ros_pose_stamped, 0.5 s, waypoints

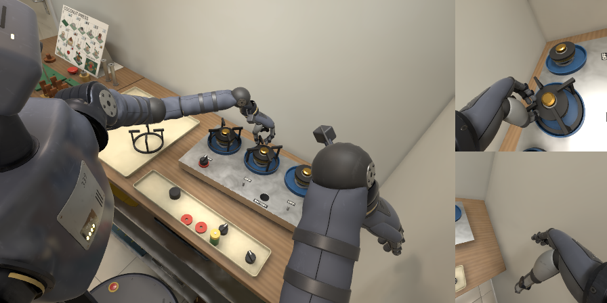R 608 -59 432, 0 0 -100, 100 0 0, 96, tips 15 -12 123, 21 106 124, 4 106 125, -13 107 122, -28 104 102. L 576 500 145, 3 -8 -100, -99 -10 -2, 20, tips 15 -29 125, 23 -64 125, 6 -64 126, -10 -40 66, -21 -39 60. Base. Camera 323 -285 871, 10 70 -71, 99 -6 9
right_pose: {position: {x: 0.6075, y: -0.0587, z: 0.4320}, orientation: {x: -0.707, y: -0.707, z: 0.001, w: 0.000}}
right_gripper: {position: 0.0960}
right_thumb: {thumb_x: 0.0150, thumb_y: -0.0120, thumb_z: 0.1231}
right_index: {index_x: 0.0211, index_y: 0.1056, index_z: 0.1242}
right_middle: {middle_x: 0.0040, middle_y: 0.1063, middle_z: 0.1253}
right_ring: {ring_x: -0.0125, ring_y: 0.1067, ring_z: 0.1216}
right_little: {little_x: -0.0281, little_y: 0.1044, little_z: 0.1022}
left_pose: {position: {x: 0.5757, y: 0.4998, z: 0.1447}, orientation: {x: 0.742, y: -0.669, z: 0.038, w: 0.018}}
left_gripper: {position: 0.0200}
left_thumb: {thumb_x: 0.0153, thumb_y: -0.0293, thumb_z: 0.1245}
left_index: {index_x: 0.0235, index_y: -0.0643, index_z: 0.1252}
left_middle: {middle_x: 0.0059, middle_y: -0.0644, middle_z: 0.1257}
left_ring: {ring_x: -0.0099, ring_y: -0.0401, ring_z: 0.0658}
left_little: {little_x: -0.0212, little_y: -0.0394, little_z: 0.0595}
base: {forward: 0.0000, left: 0.0000, turn_left: 0.000}

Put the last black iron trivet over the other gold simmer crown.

right_pose: {position: {x: 0.6075, y: -0.0586, z: 0.4321}, orientation: {x: -0.707, y: -0.707, z: 0.001, w: 0.000}}
left_pose: {position: {x: 0.5410, y: 0.5291, z: 0.1933}, orientation: {x: 0.742, y: -0.669, z: 0.038, w: 0.018}}
left_gripper: {position: 0.0219}
left_thumb: {thumb_x: 0.0153, thumb_y: -0.0291, thumb_z: 0.1245}
left_index: {index_x: 0.0237, index_y: -0.0648, index_z: 0.1252}
left_middle: {middle_x: 0.0056, middle_y: -0.0649, middle_z: 0.1257}
left_ring: {ring_x: -0.0099, ring_y: -0.0404, ring_z: 0.0657}
left_little: {little_x: -0.0211, little_y: -0.0393, little_z: 0.0599}
base: {forward: 0.0000, left: 0.0001, turn_left: 0.000}
